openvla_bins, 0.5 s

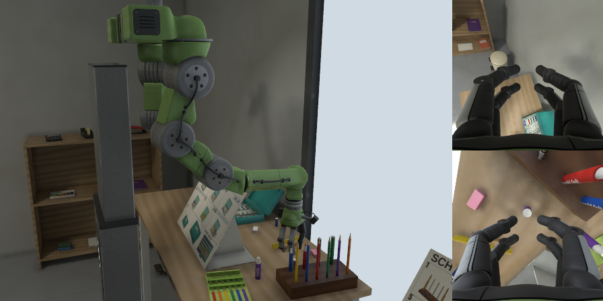R 229 337 1394, 0 97 24, -57 20 -80, 32, tips 18 -24 146, 18 24 147, -18 24 147, -18 -24 146. L -127 -310 1954, 16 48 86, 97 -24 -5, 25, tips 18 21 147, 18 -20 147, -18 -20 147, -18 20 147. Base. Camera 1489, 0 -97 -24

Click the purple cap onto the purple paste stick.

128 155 135 127 128 129 64 128 128 128 128 128 128 128 128 128 128 128 128 128 128 128 128 128 128 51 128 128 128 128 128 128 128 128 128 128 128 128 128 128 128
